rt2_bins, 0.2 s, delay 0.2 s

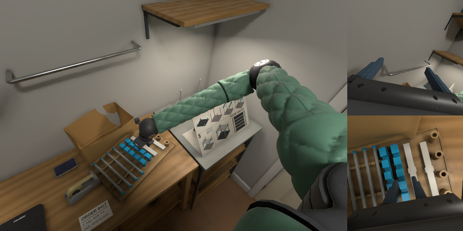R 661 -59 92, 33 19 -92, 50 -86 0, 35. L 620 333 679, 91 -40 -7, -39 -92 6, 110. Base. Head -22 45. Camera 137 -26 811, 65 -27 -71, -37 -93 0

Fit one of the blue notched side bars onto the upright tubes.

0 128 128 128 128 128 128 175 128 128 128 128 128 128 0 128 128 128 128 128
